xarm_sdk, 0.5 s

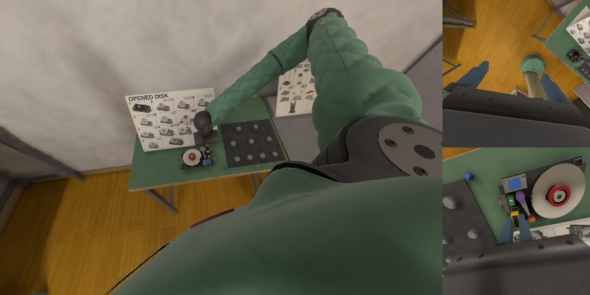R 523 -203 64, 0 0 -100, 39 92 0, 13. L 548 499 642, 0 0 -100, 0 -100 0, 110. Base. Head -32 58. Camera 120 -34 767, 45 -28 -85, -52 -85 1
right.set_servo_cartesian([523.3, -202.9, 64.4, 180.0, 0.1, 156.9])
right.set_gripper_position(98)
left.set_servo_cartesian([548.3, 499.5, 641.9, 179.9, 0.1, 0.0])
left.set_gripper_position(850)
base.move(0.0, 0.0, 0.0)
head.move(-31.6, 57.8)

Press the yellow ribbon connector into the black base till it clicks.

right.set_servo_cartesian([523.3, -203.0, 48.1, 180.0, 0.1, 156.9])
right.set_gripper_position(0)
left.set_servo_cartesian([548.3, 499.2, 642.0, 179.9, 0.1, 0.0])
head.move(-31.4, 57.7)
